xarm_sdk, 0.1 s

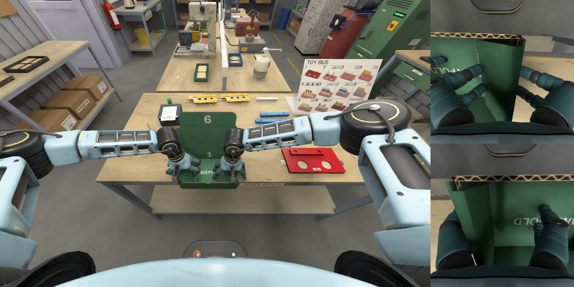R 415 -63 864, 0 0 -100, 0 100 0, 112, tips 19 -66 131, 19 67 131, -19 67 131, -19 -66 131. L 414 122 875, 0 -11 -99, 0 99 -11, 46, tips 19 28 112, 19 -34 117, -19 -35 117, -19 28 113. Base. Head 0 52. Camera 126 0 1443, 62 0 -78, 0 -100 0
right.set_servo_cartesian([414.8, -63.1, 864.0, -179.9, 0.2, 179.8])
right.set_gripper_position(850)
right.move_thumb(18.7, -66.0, 131.3)
right.move_index(18.6, 66.6, 130.8)
right.move_middle(-18.6, 66.6, 131.1)
right.move_ring(-18.6, -65.9, 130.7)
left.set_servo_cartesian([414.2, 122.4, 875.3, -173.5, 0.2, -179.8])
left.set_gripper_position(348)
left.move_thumb(18.6, 27.8, 112.2)
left.move_index(18.6, -34.1, 117.0)
left.move_middle(-18.6, -34.7, 117.4)
left.move_ring(-18.6, 28.5, 112.8)
base.move(0.0, 0.0, 0.0)
head.move(-0.1, 51.7)

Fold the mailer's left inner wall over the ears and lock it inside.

right.set_servo_cartesian([414.9, -64.2, 857.6, -178.0, 0.0, 179.8])
right.set_gripper_position(775)
right.move_thumb(18.7, -66.4, 130.9)
right.move_index(18.6, 62.4, 132.7)
right.move_middle(-18.6, 64.2, 131.9)
right.move_ring(-18.6, -66.2, 130.6)
left.set_servo_cartesian([415.2, 127.6, 868.9, -177.7, 0.1, -179.8])
left.set_gripper_position(345)
left.move_thumb(18.6, 25.1, 109.8)
left.move_index(18.6, -35.8, 118.0)
left.move_middle(-18.6, -35.7, 118.4)
left.move_ring(-18.6, 26.2, 110.3)
base.move(0.1, 0.1, 0.0)
head.move(-0.2, 51.7)
